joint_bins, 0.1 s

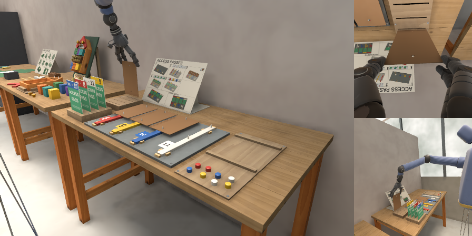R joints 105 -2 -111 77 -66 -5 81, 912 220 251, 41 4 -91, 0 100 5, 131, tips 0 -79 177, 15 78 178, -15 73 179. Torso joints 789. Base. Camera 112 -1090 444, 63 70 -35, 74 -67 -1

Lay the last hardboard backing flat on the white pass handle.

128 131 128 132 128 127 128 195 128 128 128 128 128 128 128 128 128 128 128 128 128
